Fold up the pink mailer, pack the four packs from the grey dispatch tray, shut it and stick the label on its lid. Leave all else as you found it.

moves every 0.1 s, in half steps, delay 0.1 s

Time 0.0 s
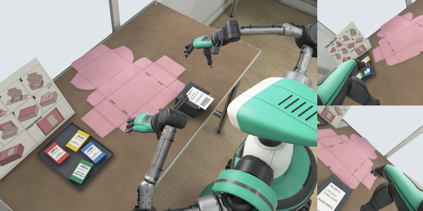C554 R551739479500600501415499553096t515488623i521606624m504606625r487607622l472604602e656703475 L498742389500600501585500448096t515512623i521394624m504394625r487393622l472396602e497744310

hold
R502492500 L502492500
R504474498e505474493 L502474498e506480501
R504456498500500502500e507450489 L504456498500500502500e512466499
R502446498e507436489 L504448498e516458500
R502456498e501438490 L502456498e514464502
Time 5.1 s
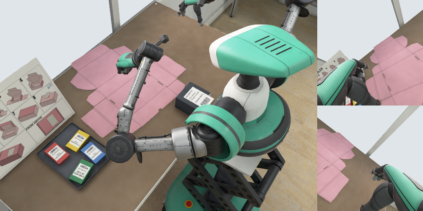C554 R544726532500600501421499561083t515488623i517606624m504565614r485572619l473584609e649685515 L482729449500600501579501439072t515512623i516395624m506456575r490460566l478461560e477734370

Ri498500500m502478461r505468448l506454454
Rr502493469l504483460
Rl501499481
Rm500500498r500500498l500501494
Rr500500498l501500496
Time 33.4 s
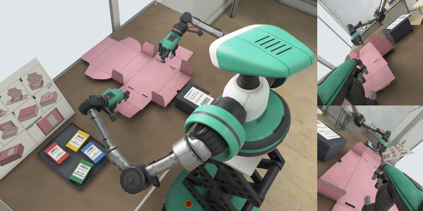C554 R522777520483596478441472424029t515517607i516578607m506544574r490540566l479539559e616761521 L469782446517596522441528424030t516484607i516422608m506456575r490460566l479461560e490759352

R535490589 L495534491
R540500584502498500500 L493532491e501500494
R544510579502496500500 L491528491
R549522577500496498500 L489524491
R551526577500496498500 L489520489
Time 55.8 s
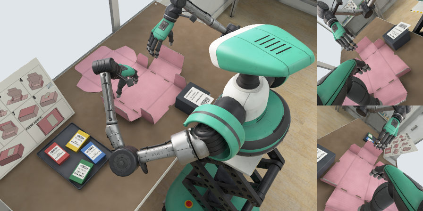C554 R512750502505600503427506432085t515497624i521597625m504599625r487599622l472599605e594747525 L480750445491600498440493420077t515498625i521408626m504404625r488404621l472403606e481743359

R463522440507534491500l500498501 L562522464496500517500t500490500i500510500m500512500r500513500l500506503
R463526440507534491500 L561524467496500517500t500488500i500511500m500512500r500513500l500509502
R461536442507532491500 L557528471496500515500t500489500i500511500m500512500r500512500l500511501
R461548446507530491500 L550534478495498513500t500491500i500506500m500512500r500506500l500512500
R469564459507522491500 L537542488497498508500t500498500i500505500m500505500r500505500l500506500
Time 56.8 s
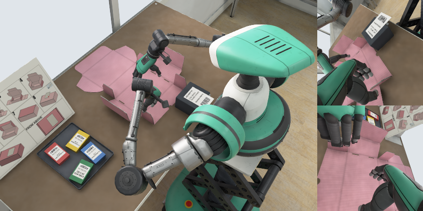C554 R498779483523597510410525463083t515498624i521596625m504596625r488597622l472597606e582754515 L499770437474596494443479420034t515477624i521429625m504427625r488426621l472424609e486747345

R498544498 L502536502
R500534498 L500534500t500501500
R500528500500500500500 L500532500
R502526500 L500530498
R500516500e504500504 L502518500
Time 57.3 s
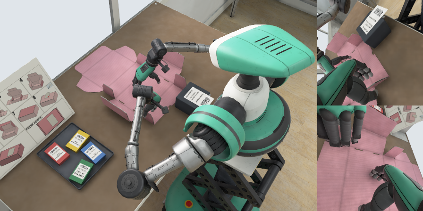C554 R498788483523597510410525463083t515498624i521595625m504595625r488597622l472597606e584758514 L499779437474596494443480420037t515479625i521428626m504427625r488426621l472424609e488749343

L500506500
R502512502i500501500
hold
Ri500502500
Rm500502501
Rm500503501 Lt500495500i500506500m500505500r500505500l500506500
hold
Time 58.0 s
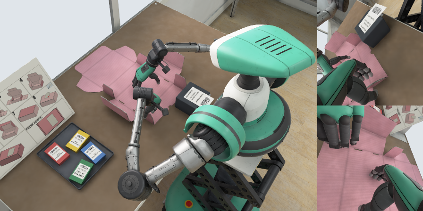C554 R498788483522597509410524463082t515498624i521595626m504595625r488597622l472597606e584757515 L499780437474596494443480420037t515479624i521428626m504427625r488426621l472424609e488750342

Ri500503500 Lt500495500i500507500m500505500r500505500l500505500
Lt500495500i500507500m500505500r500505500l500505500
Ri500503499m501504500 Lt500496500i500506500m500505500r500505500l500505500
Ri500504499m501504501 Lt500495500i500507500m500505500r500505500l500505500
Lt500496500i500507500m500505500r500505500l501505500
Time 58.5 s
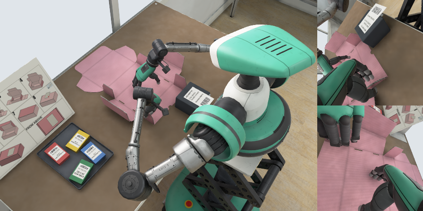C554 R498788483522597509410524463082t515498624i521595626m504595625r488597622l472597606e584757515 L499780437474596494443480420019t515471625i521439626m504436625r488435621l472434609e488750342

Lt500495500i500507500m500505500r500505500l501505500
Rm500505501 Lt500495500i500507499m500505500r500505500l500505500
Ri499503499 Lt500495500i500506499m500505500r500505500l500505500
Lt500495500m500505500r500505500l500505500
Lt499500500i500501500m500506500r500505500l500505500
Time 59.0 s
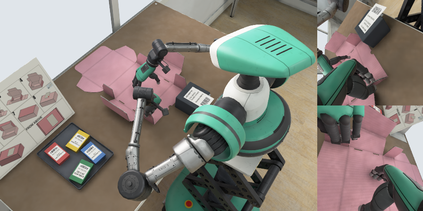C554 R498788483522597509410524463083t515498624i521597625m504595625r488597622l472597606e584757515 L499780437474596494443480420004t515465625i521448626m504444626r488443622l472442609e488750342

Ri500500499 Lt500498499m500501499r500506500l500506500
Ri501498500m500506500 Lt500492497i500505498m500501499r500507500l500506500
Ri501498501 Lt501485495i500508497m500501498
Ri500498501m500507500 Lt502482494i499510496m500503499
Rm500507501 Li499510496m500502499r501504498
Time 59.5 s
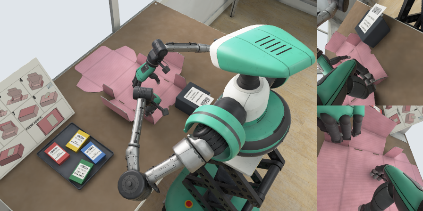C554 R498788483522597510410524463083t515498624i521597625m504595625r488597622l472597606e584757515 L499780437474596494443480420000t515463624i521449626m504448624r487450622l472450609e488750342

Lm500502499l500501500
Rm500507501 L493496505498500498500
Ri500498501 L479488512495500495500
Ri500497501m500508501 L468484520493500491500
L463484527493500489500
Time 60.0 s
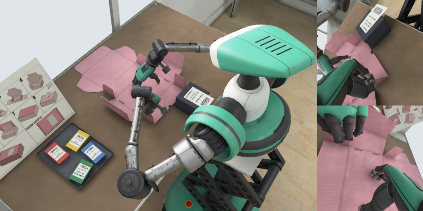C554 R498788483522597510410524463083t515498624i521597625m504595625r488597622l472597606e584757515 L497778439477597492442480421000t516463624i522449626m504448624r488450622l472451609e487751347

L461488529491500489500
Ri500501500 L461494529491500489500
Rm502503501 L461498531493498491500
Rm503501501 L461504531493498491500
Rm503500501 L461514531493500491500t498483494i499508497r501507496
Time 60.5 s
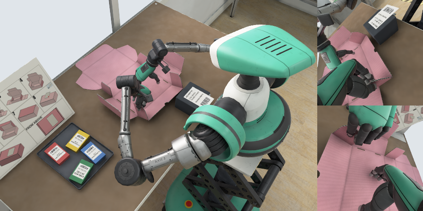C554 R497788483521597510410523464085t515498624i521596626m502601625r488597622l472597606e584757515 L488776445487598484440479423000t518463625i521451625m504448624r487448623l472451609e484752359

Rm504499501 L461522529493500489500
Rm504498501 L463530527491498489500
Rm504497501 L469536524491498491500
R505494495501502490500m504496501 L478532517493500493500
R505458491502512484500m504496501 L489520507
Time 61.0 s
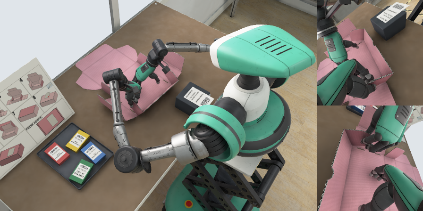C554 R497788483521597510410523464085t515498624i521596626m503600625r488597622l472597606e584757515 L480782452497597476438480425000t515464625i522451625m504449623r487449622l472451609e483753370

R503432488504520483500m502496501 Li498506497r501504498
R502428484505526487500m499499500
R508448481503530490500m498500499
R510470481501532494500m498500499
R512488479500534496500
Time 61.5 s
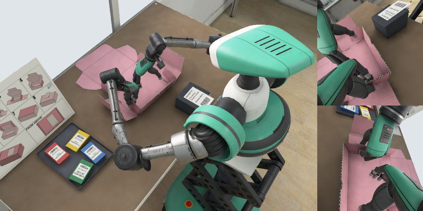C554 R500774479534594506407534486083t515498624i521596626m505596625r488597622l472597606e576751513 L480782452498597476437480425000t515464625i520451625m504448624r487449622l472451609e483753370

R513496476500534496500
R513498474500534496500e496498496
R511498475500534496500e496486502
R509504477500534498500e497482506
R510514479500532498500e499484508
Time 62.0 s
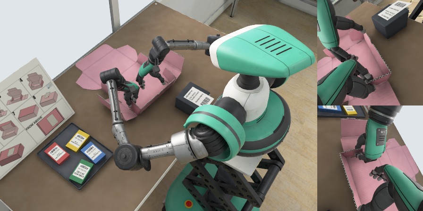C554 R503773472536593494408536516083t515498624i521596626m504596625r488597622l472597606e575750513 L480782452498597476437480425000t515463625i520451625m504448624r487449622l472451609e483753370

R508530485500524498500e503496506 Lt502482494
R503544494500512498500e508510501
R500542498e510516499
R500522500e506508499
R500506500
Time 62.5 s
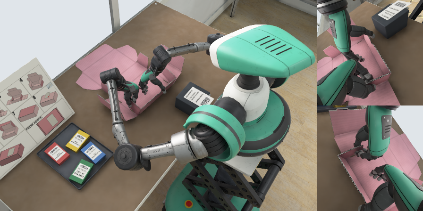C554 R504781469536593489412537529083t515498624i521596626m504596625r488597622l472597606e576751513 L480782452498597476437480425000t515463625i520451625m504448624r487449622l472451609e483753370

hold
hold
R489506505
R477512511
R473514513
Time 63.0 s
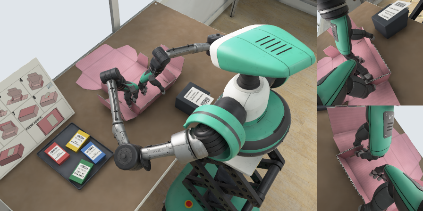C554 R502783470536593489412538528085t516495624i521596626m504596625r488597622l472597606e576751513 L480783452498597476437480425000t515463625i520451625m504448624r487449622l472451609e483753370

R474516515
R481518512t499503501
R491516507t498503501
R496516504t497505501
R498518502t496508501
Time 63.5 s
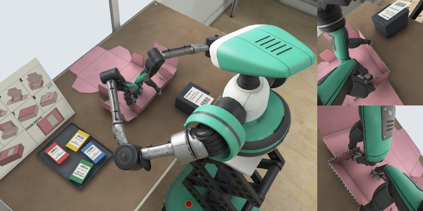C554 R498786472536593489412538529089t518491623i521596626m504596625r488597622l472597606e575751512 L480783452498597476437480425000t515463624i520450625m504448624r487449621l472451609e483753370

R498516504t495510502
Rt495512502i501501499
Rt494513502i501501499 L500506498
R500512504t494515502
Rt493516502 Lt503487496i500505498r501503498
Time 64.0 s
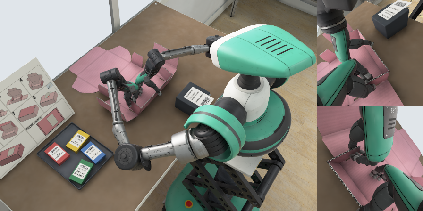C554 R498787472535593489412537529089t518491623i521595625m504596625r488597622l472597606e575752512 L479783452498597476437480425000t514463624i520450625m504448624r487449622l472451609e483753370

Rt493517502 Lt501496499i500502500m500501500r500501500
Rt493517502i501501500 Lt500501500i500499500m500499500r500499500l500499500
Rt493518502m499500501 Lt500501500i500499500m500498500r500498500l500498500
Rt493518502 Lt501501500i500496501m500497500r500498500l500497500
Rt493518502i501501500 Lt501501499i500497499m500497500r500497500l500497500
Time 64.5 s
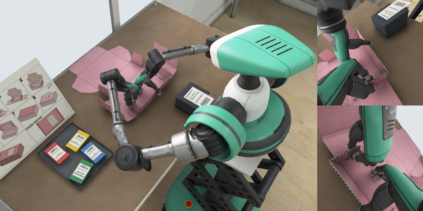C554 R498786471535593489412537529086t515495624i521596625m504596625r488597622l472597606e575751511 L480783452498597475437479425003t513466625i520450625m504446624r488448621l472449609e483753370

Lt501504499i500490499m500494500r500493500l500493500
Rt495517501 Lt501510499i500486499m500489501r500487500l499484500
Rt495517501i499500500m501500500 Lt501514500i501482500m500486501r500483500l499483500
Lt501510500i501486501m500487501l500484500
Rt496515501 Lr500492500l501490500
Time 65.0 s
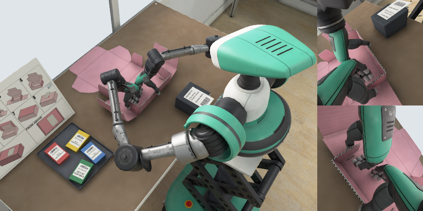C554 R498786471536593489412538529082t514499624i521596625m504596626r488597622l472597606e574751511 L480783452498597475437479425033t515478624i521430625m504431625r487430621l471430609e483753370

Lt500501500
Rt496514502
Rt496513502
L498500502
Rt498507500 L498490502
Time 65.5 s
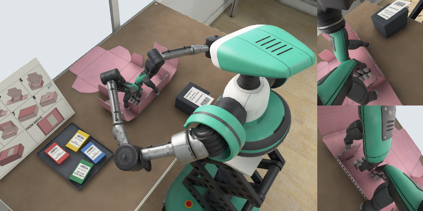C554 R498787472535593489411537529074t512506626i521595625m504595625r488597622l472597606e575752512 L480783452498597475437479425037t515480624i521427626m504427625r487427622l472425609e483753370

Rt499504500m500502500 L496474502
Rt500502500 L493452507
Rt500500499m499503500 L486436514
Rt500499500 L465436530
Rt500498500 L445450545500502500500
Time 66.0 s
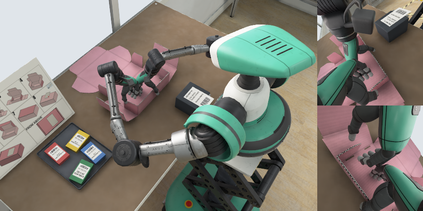C554 R498787472534593489411536528076t514504625i521595625m504595625r488597622l472597606e575752512 L476770455498597475437479425037t515480624i521427626m504427625r487427622l472425609e481748376

Rt500498500m499504500 L428470557500504500500
Rt500499500 L419484564500506500500
Rt500499499 L419498564500506500500
Ri500502500 L428510559500506502500
Rm499505500 L450530540
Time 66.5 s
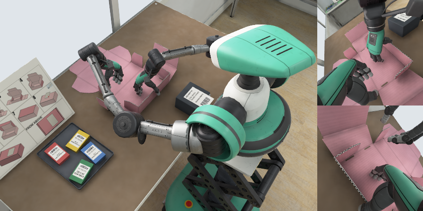C554 R498787472534593489411536528081t515498624i521595625m504594625r488597622l472597606e575752512 L457766470498597475434480428037t515480624i521427626m504427625r487427622l472425609e483735400

Rt499501500i499503500 L471546524
Rm499505500 L483556512
Rm500505500 L489554509
Rt498501501i499504500m500505500 L493536505
hold
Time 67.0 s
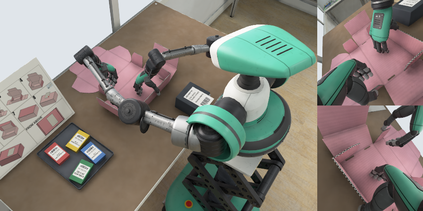C554 R498787472534594489411535528083t516497624i521594626m504596625r488597622l472597606e575752512 L452778474496597475434479428037t515480624i521427626m504427625r487427622l472425609e486735406

Ri499504499m500505500
Ri499506499m500502500r500498500l500499501
Rt499508501i500501500m500499500r500495500l500496502
Rt500514501i500498500m500496500r500496500
Rt500519501i500495500m500495500l500498501 L498502504
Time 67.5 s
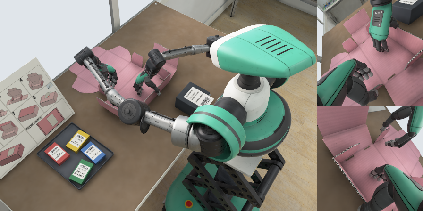C554 R498787472534594489411535528080t516500625i521594627m504595625r488593622l472594608e575752512 L452778474496597475434479428037t515480624i521427626m504427625r487427622l472425609e486735406

Rt500515501 L497504506
Rt499509500m500497500r500497500l500498501 L498502504
Rt499503500i499497500
Rt499500500i499499500r500497500l500498501
Rt499498500i499500500m500501500
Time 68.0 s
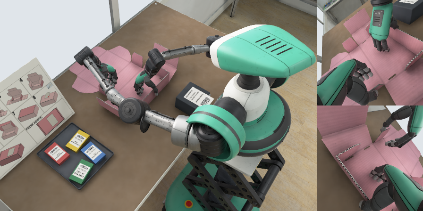C554 R498787472534593489411536529070t516507625i522593626m504590625r488590622l472591609e575752512 L452778474496597475434479428037t515480624i521427626m504427625r487427622l472425609e486734407

Rt499497500i499501500 L491500495
Rt499498499 L482500486
Ri499502499m500501500 L482500484
Rt499500500 L489500491
hold
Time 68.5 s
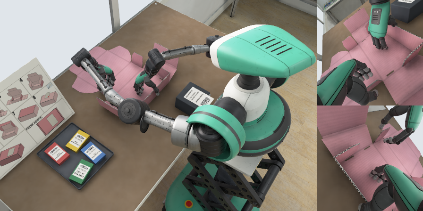C554 R498787472534593489411536529077t516501624i521593625m504592625r488589622l472591609e575752512 L449778472496597476434479428037t515480624i521427626m504427625r487427622l472425609e485734406

Ri500502500
Rt499501500
hold
hold
Rm500501500
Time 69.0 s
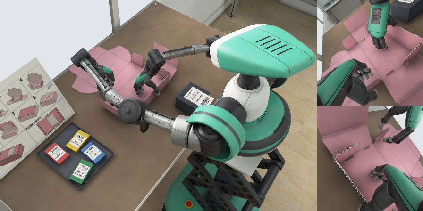C554 R498787472534593489411536529079t516499624i521593625m504593625r488589622l472591609e575752512 L449778472496597475434479428037t515480624i521427626m504427625r487427622l472425609e486734406

L500500502
hold
L500500500
hold
Lt500497500i500503500m500502500r500503500l500503500
Lt500495500i500506500m500505500r500505500l500505500
Lt500495500r500505500
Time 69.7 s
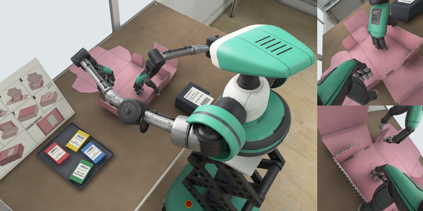C554 R498787472534593489411536529079t516499624i521593625m504593625r488589622l472591609e575752512 L449778472496597475434479428033t515477624i521430626m504429625r487429622l472427609e485734406

Lt500496500i500506500m500505500r500505500l500505500
Lt500496500i500506500m500505500r500505500l500505500
Li500506500m500505500r500505500l500505500
Lt500496500i500506500m500505500r500505500l501506500
Lt500496500i500506500m500505500r500505500l501506500
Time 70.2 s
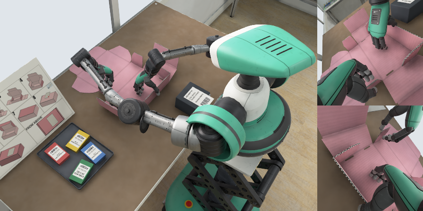C554 R498787472534593489411535529079t516499624i521593625m504593625r488589622l472591609e575752512 L449778472496597475434479428018t515472624i521439626m504437625r487437622l472435609e485734406

Lt500496500i500506500m500505500r500505500l500506500
Lt500496500i500506500m500505500r500505500l500505500
Lt500496500i500506499m500505500r500505500l500505500
Lt500496500m500505500r500505500l500506500
Lt499496500i500503500m500505500r500505500l500505500
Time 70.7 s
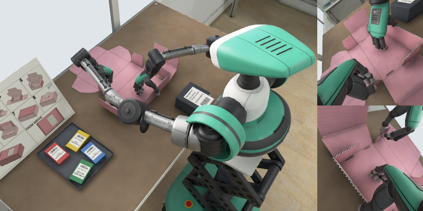C554 R498787472534593489411535529079t516499624i521593625m504593625r488589622l472591609e575752512 L449778472496597475434479428004t516466624i521448625m504445625r487445622l472444609e485734406

Lt500497499i500502499m500500499r500506500l500505500
Lt501489496i500507497m500501498r500505500l500504500
Lt502481493i499511495m501503498
Lt502480492i499512495
Lt502480492i498514494m500504499r501504498
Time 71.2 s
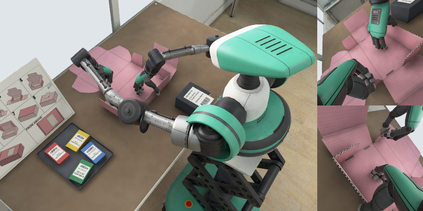C554 R498787472534593489411535529079t517499624i521593625m504593625r488589622l472591609e575752512 L449778472496597476434479428000t516462624i521448625m505448624r487451622l472450609e485734406

Lr501505498l500501500
Li499515494
Lr501504498
hold
hold
L504500498505496505500
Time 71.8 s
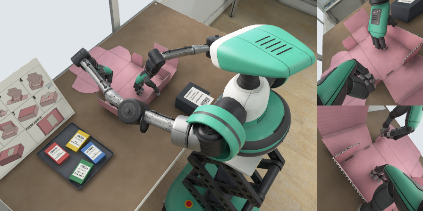C554 R498787472534593489411535529079t517498624i522593626m504593625r488589622l472591609e575752512 L449778472496597476434479428000t516463624i522449626m504449624r488452622l472451609e485734406

L509498493509490511500e478536432
L511496489512488515500
L513496488512488515500
L520498486514492520500
L526498481519498526500
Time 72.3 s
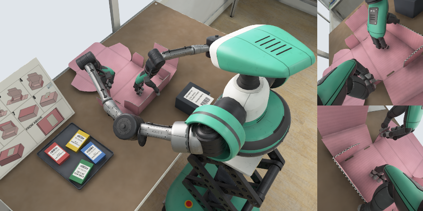C554 R498787472534593489411536529079t517498624i522593626m504593625r488589622l472591609e575752512 L451777470487598484442479421000t515463624i522450625m504449624r487451622l472451609e481743388

L531500476522500530500
L532502478522500530500
L532508478522500530500i498513494r500502499
L530512478522500530500
L530518478520500530500
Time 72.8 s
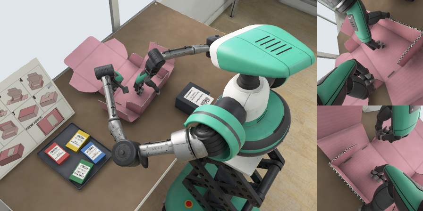C554 R498787472534593489411536528080t514498624i522592626m504593625r488589622l472591609e575752512 L457777465460591504448481417000t515463624i522450625m504450623r488453621l472451609e482750365

L530522480519500528500
L528528481519500528500
L526532481519500528500
L524538483519502528500
L520542486522502530500t504479492r500501500
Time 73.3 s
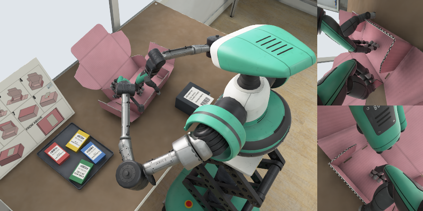C554 R498787472534593489411536528080t514498624i522594625m504593625r488589622l472591609e575752512 L464780461436574521454484413000t514463624i522450625m504450623r487453621l472451609e488753348

L516544486520500530500
L513544488517500526500
L503538494512500515500
L498530498
L492522501t504479491r501503499
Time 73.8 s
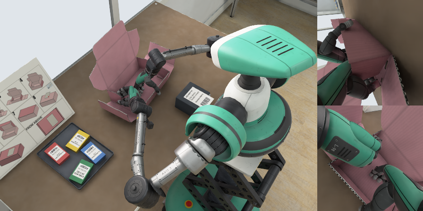C554 R498787472534593489411535528081t514498624i522595625m504593625r488589622l472591609e575752512 L468785459422554532456489411000t515463624i522450625m504450623r487452622l472451609e494756339

L490520501498500498500
hold
hold
L490518501
R496504500t501507501i499499500m500499500
R494494499t501514501i499495501m500497500
